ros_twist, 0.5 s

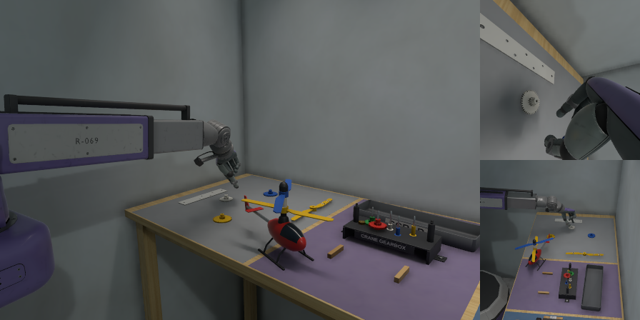R 812 35 71, 32 -28 -90, 65 76 0, 15, tips 14 24 122, 15 71 123, 7 36 87, -8 31 78, -18 32 70. Base. Camera -100 -628 399, 80 56 -22, 57 -82 -3

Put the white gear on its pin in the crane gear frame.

twist: {linear: {x: 0.008, y: 0.060, z: -0.062}, angular: {x: -0.01, y: 0.01, z: 0.19}}
gripper: {position: 0.015}
thumb: {thumb_x: 0.000, thumb_y: 0.000, thumb_z: 0.000}
index: {index_x: 0.000, index_y: 0.000, index_z: 0.000}
middle: {middle_x: 0.000, middle_y: 0.000, middle_z: 0.000}
ring: {ring_x: 0.000, ring_y: 0.000, ring_z: 0.000}
little: {little_x: 0.000, little_y: 0.000, little_z: 0.000}
cmd_vel: {linear: {x: 0.000, y: 0.000}, angular: {z: 0.000}}
